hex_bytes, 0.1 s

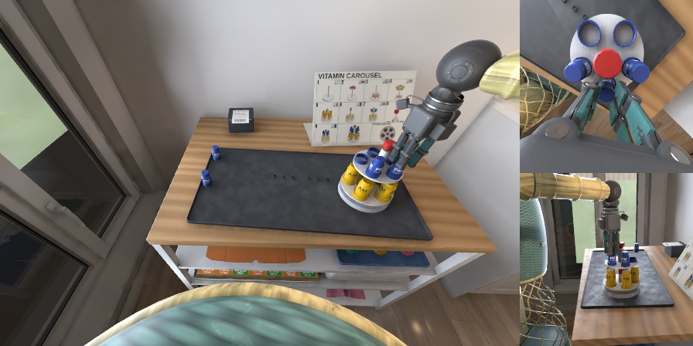R 388 367 417, -1 100 1, 97 1 26, 23. Camera 1371, 0 71 70, 100 0 0

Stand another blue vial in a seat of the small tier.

7FD805801800800800B4D
